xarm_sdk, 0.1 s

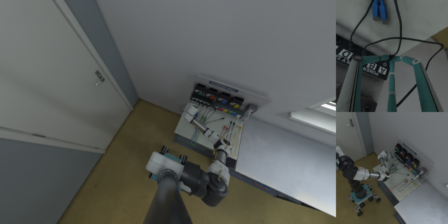R 694 35 832, 62 11 -78, -12 99 5, 3, tips 0 -16 196, 2 3 199, -4 3 199. Base. Camera 37 20 1943, 38 18 -91, 41 -91 0
arm.set_servo_cartesian([693.6, 35.1, 832.4, 176.4, 38.8, -175.5])
arm.set_gripper_position(17)
arm.move_thumb(0.0, -15.6, 196.2)
arm.move_index(1.6, 3.3, 198.7)
arm.move_middle(-4.3, 2.8, 199.2)
base.move(0.0, 0.0, 0.0)

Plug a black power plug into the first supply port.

arm.set_servo_cartesian([695.1, 48.2, 830.5, 176.3, 38.9, -175.6])
arm.set_gripper_position(298)
arm.move_thumb(0.0, 14.9, 183.7)
arm.move_index(-39.9, -22.7, 169.2)
arm.move_middle(39.2, -23.2, 169.7)
base.move(0.0, -0.1, 0.0)
